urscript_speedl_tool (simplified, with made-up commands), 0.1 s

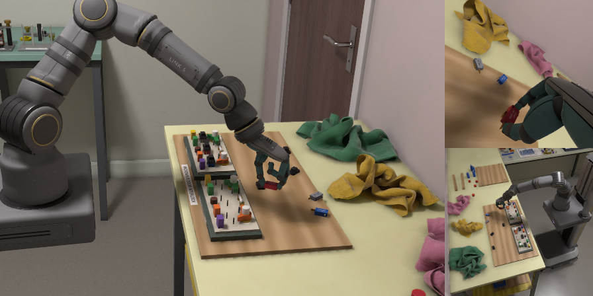R 129 589 1086, 0 100 0, 94 0 -33, 13, tips 12 21 104, 13 57 105, 5 37 53. Base. Camera 676, 2 43 90, 100 -4 0

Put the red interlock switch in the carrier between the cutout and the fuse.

speedl(in_tool([-0.010, -0.052, -0.012, -0.05, -0.01, -0.74]), a=5)
rq_move(255)
set_thumb([0.000, 0.000, 0.000])
set_index([0.000, 0.000, 0.000])
set_middle([0.000, 0.000, 0.000])
set_base([0.000, 0.000, 0.00])
